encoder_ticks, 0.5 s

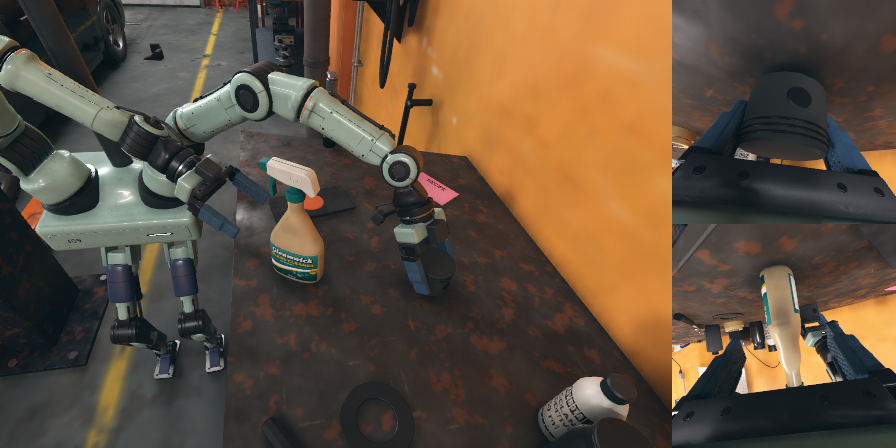R joints -60 37 6 108 -132 21 120, 241 351 118, 45 76 -47, -86 51 0, 94. L joints 48 28 -6 60 16 39 -31, 371 701 39, 48 31 -82, -55 84 0, 81. Torso joints 284. Camera 744 411 559, -71 16 -69, 17 98 6
1361,2466,2116,3272,546,2282,3409,94,2589,2368,1980,2734,2225,2491,1694,81,284

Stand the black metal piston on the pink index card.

1362,2466,2116,3272,545,2282,3410,94,2574,2345,1964,2663,2204,2582,1729,71,285
